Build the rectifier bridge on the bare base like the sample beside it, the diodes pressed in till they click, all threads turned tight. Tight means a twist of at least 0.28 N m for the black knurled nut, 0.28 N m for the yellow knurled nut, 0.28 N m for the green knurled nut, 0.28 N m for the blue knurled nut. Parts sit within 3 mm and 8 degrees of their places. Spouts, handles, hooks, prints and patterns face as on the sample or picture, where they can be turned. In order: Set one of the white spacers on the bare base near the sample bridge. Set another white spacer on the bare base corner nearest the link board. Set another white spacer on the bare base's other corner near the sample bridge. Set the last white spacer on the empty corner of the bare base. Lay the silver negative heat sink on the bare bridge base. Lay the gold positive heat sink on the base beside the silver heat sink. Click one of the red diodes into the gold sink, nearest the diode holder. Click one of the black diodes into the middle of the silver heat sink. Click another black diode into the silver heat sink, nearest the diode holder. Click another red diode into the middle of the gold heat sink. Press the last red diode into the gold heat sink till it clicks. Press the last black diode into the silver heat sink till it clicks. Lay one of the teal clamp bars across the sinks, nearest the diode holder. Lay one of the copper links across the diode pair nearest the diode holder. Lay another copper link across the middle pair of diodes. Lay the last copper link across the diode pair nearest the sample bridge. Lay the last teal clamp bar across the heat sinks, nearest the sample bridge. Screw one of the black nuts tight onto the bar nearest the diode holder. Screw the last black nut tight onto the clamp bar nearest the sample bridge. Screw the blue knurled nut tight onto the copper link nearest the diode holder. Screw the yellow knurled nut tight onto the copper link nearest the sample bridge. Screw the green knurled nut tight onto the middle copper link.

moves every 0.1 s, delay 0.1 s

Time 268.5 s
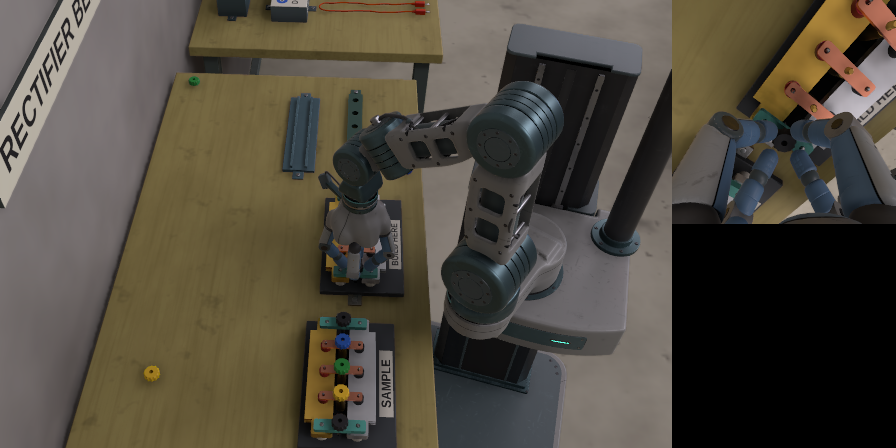C548 R514762462500600500600500504030t500476657i524500658m500525657r476500657e560653428

R500500500500443501500r498500500
R500500500500442501500m500501500
R500500500500442500500r499500500
R500500500500442500500t500499500
R500500500500442500500
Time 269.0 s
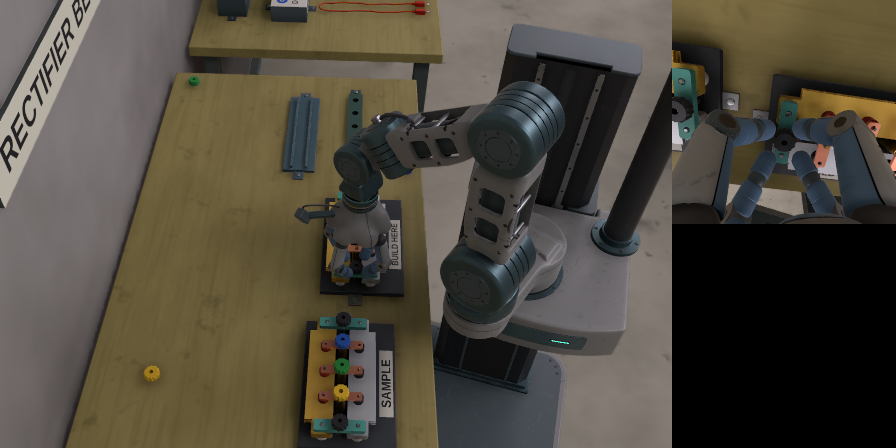C548 R514762462500600499544501590033t500474657i526500658m500526657r474500657e560653428

R500500500500442500500e502502502
R500500500500442500500
R499500502500442500500
R501500499500442500500
R501500499500442500500
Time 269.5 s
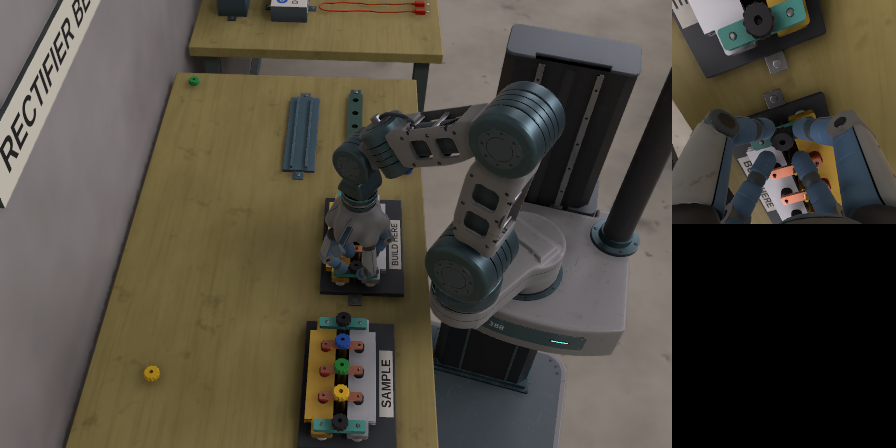C548 R514762462500600499441500581034t500473657i526500658m500526657r474500657e561654429

R500500501500442500500
R500500501500442500500
R500500499500442500500
R500500499500442500500
R500500500500442500500
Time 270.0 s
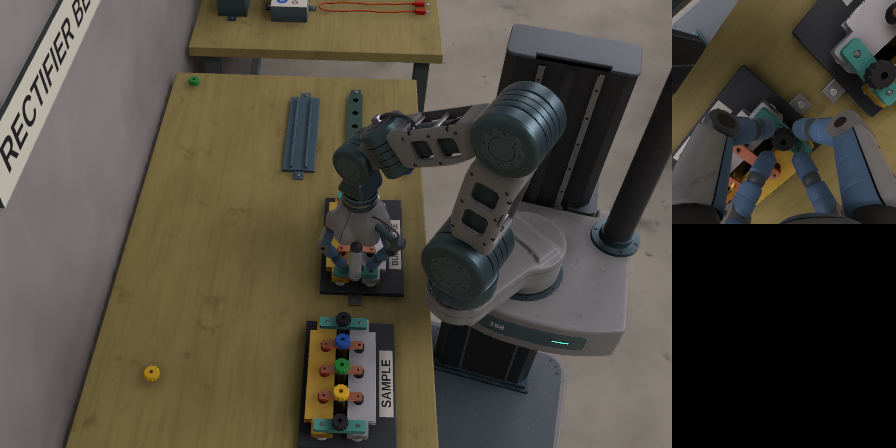C548 R514762462500600499401500485034t500473657i526500658m500526657r474500657e561654429

R500500500500442500500
R500500500500442500500
R500500500501442500500
R500500500501442500500
R500500500500442500500
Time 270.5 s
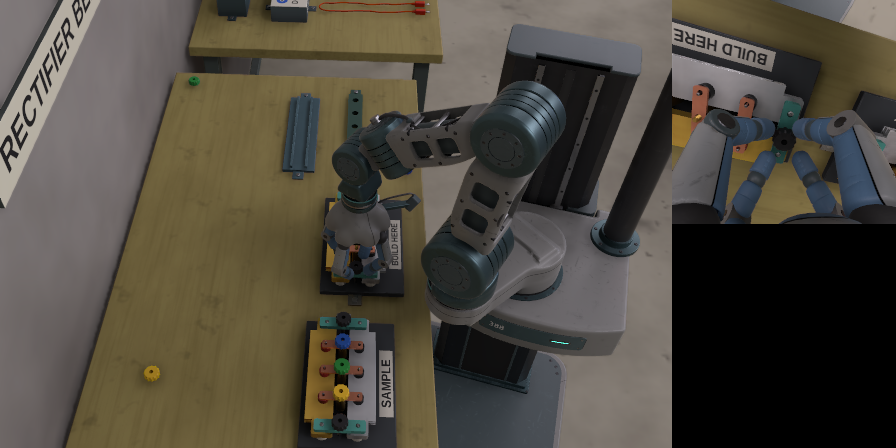C548 R514762462500600500467500406034t500473657i526500658m500526657r474500657e561654430

R500500500500443500500e495497496
R500501500500445500500e497499496
R502502499500449500500e499500498
R499503502500462501500
R500503500500476501500
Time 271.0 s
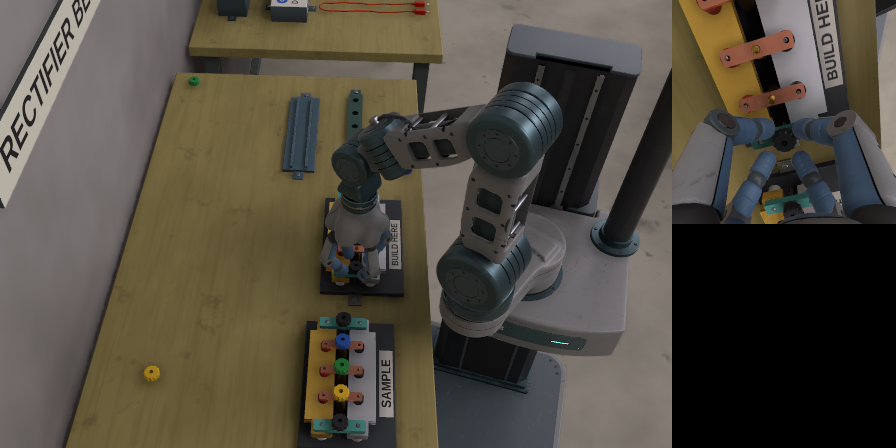C548 R514763462500600499557499418034t500473657i526500658m500526657r474500657e560654429

R500502500501488500500
hold
hold
hold
R501500500t500504500i495500500m500496500r505500500
R501501499
